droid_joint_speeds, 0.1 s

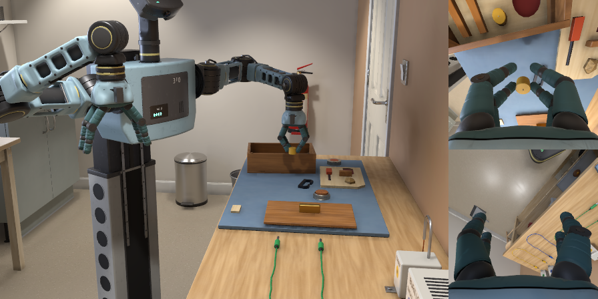R joints 136 85 -107 111 -76 116 139, 363 -404 1134, 0 0 -100, 36 93 0, 112, tips 19 -66 131, 19 66 131, -19 66 131, -19 -66 131. L joints 83 106 -88 129 -92 85 45, 314 416 946, 1 0 -100, 92 39 0, 19, tips 19 18 131, 19 -18 131, -19 -19 131, -19 19 131. Torso joints 699. Base. Camera 1220 -1093 1393, -61 75 -25, 78 63 -1

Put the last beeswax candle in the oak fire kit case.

[0.00, -0.01, 0.00, -0.01, 0.00, 0.00, 0.00, 0.00, 0.000, 0.000, 0.000, 0.000, 0.000, 0.000, 0.000, 0.000, 0.000, 0.000, 0.000, 0.000, -0.03, 0.65, -0.05, -0.15, -0.01, -0.02, -0.87, 0.82, 0.000, 0.000, 0.000, 0.000, 0.000, 0.000, 0.000, 0.000, 0.000, 0.000, 0.000, 0.000, 0.000, 0.000, 0.000, 0.00]
